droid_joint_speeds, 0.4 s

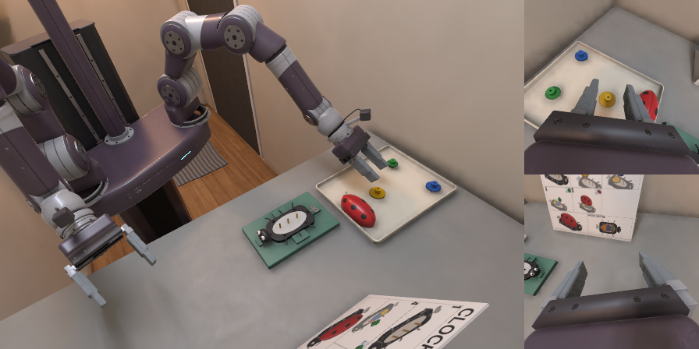R joints 27 -15 43 143 154 52 -1, 381 -262 175, 87 -4 -50, 0 -100 9, 94. L joints 19 24 50 73 140 24 26, 626 317 89, 81 -1 -58, 0 -100 1, 46. Torso joints 646. Base. Camera 790 -276 663, -51 51 -69, 79 61 -13

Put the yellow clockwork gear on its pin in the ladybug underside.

[0.00, 0.00, 0.00, 0.00, 0.00, 0.00, 0.00, 0.00, -0.01, 0.05, 0.04, -0.07, 0.09, 0.01, -0.07, 0.54, 0.000, 0.000, 0.000, 0.000]
